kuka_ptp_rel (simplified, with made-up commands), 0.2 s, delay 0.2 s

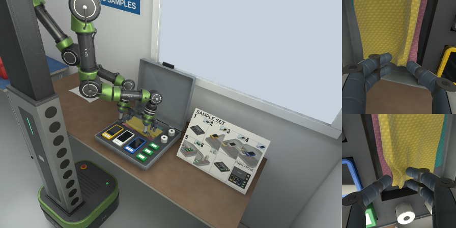R joints 42 -9 90 -19 -102 -42, 286 -428 63, 20 0 -98, 98 0 20, 24, tips 0 -21 146, 12 20 147, -12 20 147. L joints -63 26 45 25 -85 57, 287 -235 63, 20 0 -98, -98 0 -20, 24, tips 0 21 146, 12 -20 147, -12 -20 147. Torso joints 823. Base. Camera -579 -1056 982, 70 40 -59, 55 -83 9

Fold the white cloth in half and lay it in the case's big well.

R: PTP_REL {A1 -4.89, A2 -3.12, A3 4.73, A4 2.37, A5 -1.92, A6 4.62}
R: GRIP(37.0)
R: SET_thumb({thumb_x 0.0, thumb_y -2.1, thumb_z 0.4})
R: SET_index({index_x 0.0, index_y 3.2, index_z 0.1})
R: SET_middle({middle_x 0.0, middle_y 3.4, middle_z 0.0})
L: PTP_REL {A1 1.62, A2 -5.66, A3 10.44, A4 -1.48, A5 -4.37, A6 0.27}
L: GRIP(36.2)
L: SET_thumb({thumb_x 0.0, thumb_y 2.4, thumb_z 0.0})
L: SET_index({index_x 0.0, index_y -2.3, index_z 0.0})
L: SET_middle({middle_x 0.0, middle_y -2.6, middle_z 0.0})
